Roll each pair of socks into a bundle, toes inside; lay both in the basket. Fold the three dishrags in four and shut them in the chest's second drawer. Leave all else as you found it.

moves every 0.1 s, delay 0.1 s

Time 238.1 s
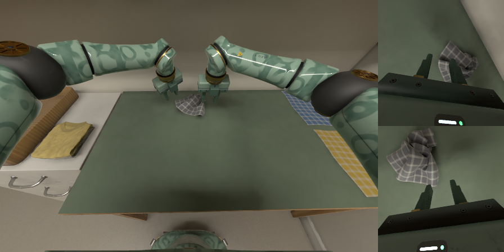C550 R524589364500597524600500501042e579536304 L481588375500594534581480555040e430525306 E500550

R505499496 L503505506501506503500
R510499492499500500500 L506510511503512506500
R513500491498499500500 L508513514504514508500
R513500491497499500500 L508513515504514508497
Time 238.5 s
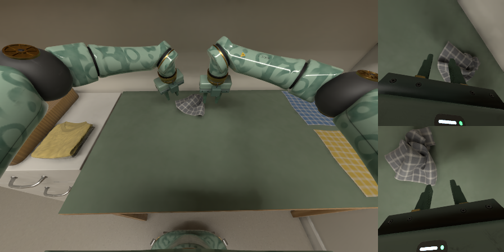C550 R526588363500597523600500501042e582536304 L482591377499593536587483547037e433526306 E500550

R512500490 L508514515504515508500
R513499490498500500500 L508513515504515508500
R513499490498500500500 L508513515504514507500
R512499491498500500500 L508513514504514507500
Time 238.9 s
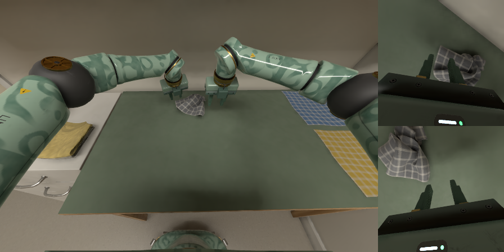C550 R532589359500598520600500501042e587536302 L485597384496591541596492527034e442532307 E500550

R507500494498500500500 L505512509503510505500
R502499497 L502510505501505503497
L501510502
L501510502500501501500
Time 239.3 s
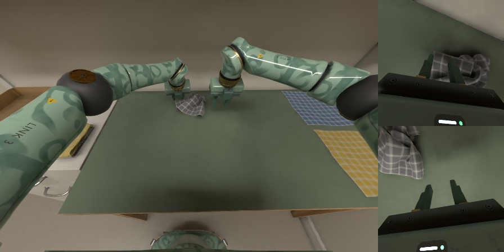C550 R535589357500598518600500501042e590536301 L488602388495589545599499512034e448537306 E500550

L501510502500502501500
L501509501500502501500
L501506500
hold
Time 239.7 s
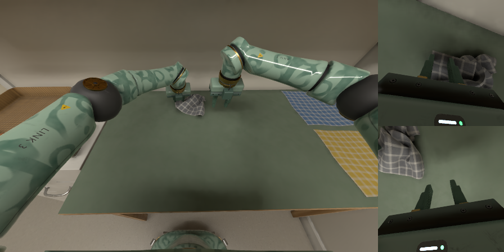C550 R535589357500598518600500501042e590535301 L488606389495589545600500510031e451541306 E500550

hold
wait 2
L499499500
L499501500
L500502501
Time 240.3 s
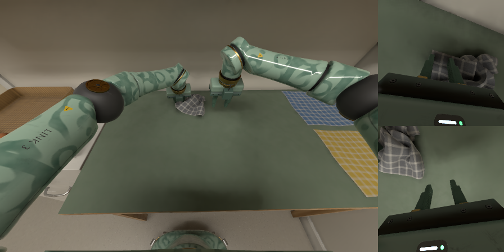C550 R535589357500598518600500501042e590536301 L488607389495589545600500510031e452541306 E500550

L500502501
L500502500
L499502500
R500500500
L500503500500500500500
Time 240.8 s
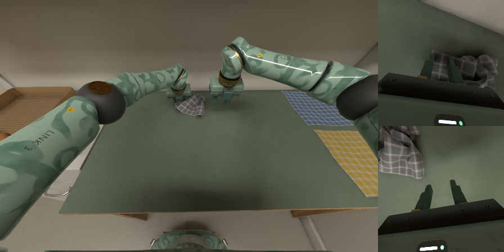C550 R535589357500598518600500501042e590536301 L488607390496589545600500510031e453542306 E500550

hold
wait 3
L499503500500500500495
hold
L499502500
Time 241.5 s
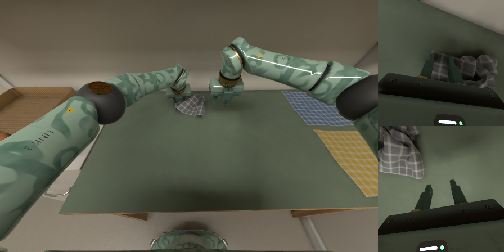C550 R535589357500598518600500501042e590536301 L488607390496589545600500509028e453542306 E500550

L499502500500500501500
L499503500500500501494
hold
hold
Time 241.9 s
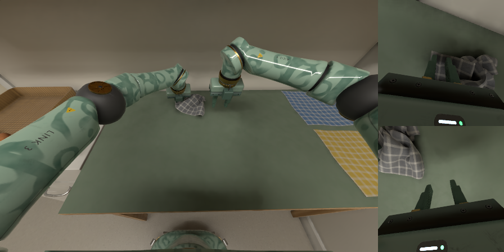C550 R535589357500598518600500501042e590536301 L488607390496589545600500509021e453542305 E500550

hold
L499503499500500500494
hold
hold
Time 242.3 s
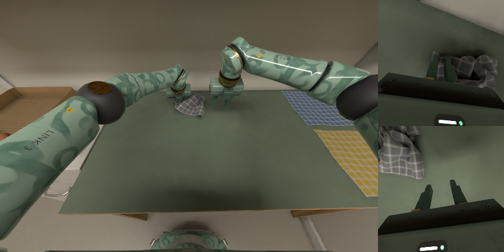C550 R535589357500598518600500501042e590536301 L488607390496589546600500509015e453542306 E500550

L499503500
L499503500499500501495
hold
hold
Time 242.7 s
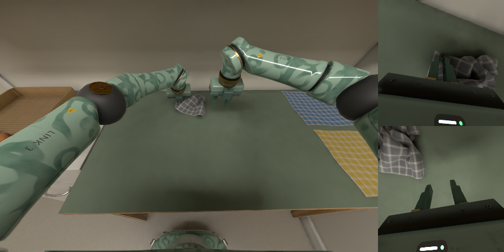C550 R535589357500598518600500501042e590536301 L488607390496589545600500509010e453542305 E500550

L499503499500500500500
L499503499500500500497
L499503499500500500497
hold
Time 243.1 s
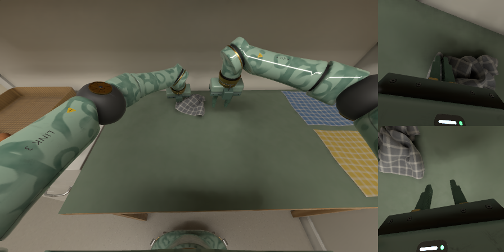C550 R535589357500598518600500501042e590536301 L488607390496589545600500509006e453542305 E500550

L500504500
L500504500500500500495
L500503499
hold
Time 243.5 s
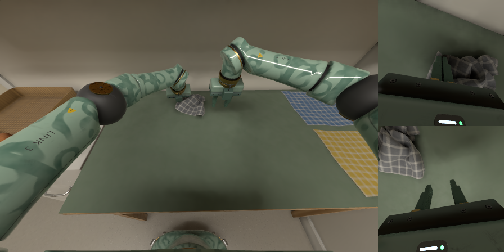C550 R535589357500598518600500501042e590536301 L488607391496589546600500509002e453543306 E500550

hold
L500504499
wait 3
L497501498498499500500
L494499496
L491496494498500500500
